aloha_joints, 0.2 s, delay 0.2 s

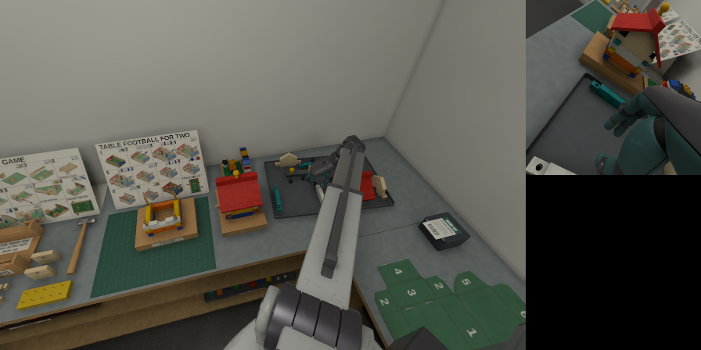R joints 58 80 212 33 -96 -115, 456 -481 112, 0 0 -100, 56 83 0, 31, tips 15 24 122, 24 71 123, 6 71 123, -8 31 78, -18 32 70. Torso joints 713. Base. Head -36 46. Camera 18 122 912, 56 -40 -72, -58 -81 0
[1.020, 1.398, 0.212, 0.584, -1.679, -2.014, 0.34, 0.015, 0.024, 0.122, 0.024, 0.071, 0.123, 0.006, 0.071, 0.123, -0.008, 0.031, 0.078, -0.018, 0.032, 0.070, 0.713, 0.000, 0.000, 0.000, -0.622, 0.808]

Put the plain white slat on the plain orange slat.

[1.058, 1.350, 0.250, 0.540, -1.708, -2.150, 0.34, 0.015, 0.025, 0.123, 0.024, 0.071, 0.123, 0.006, 0.071, 0.123, -0.008, 0.031, 0.078, -0.018, 0.032, 0.070, 0.713, 0.000, 0.000, 0.000, -0.620, 0.809]
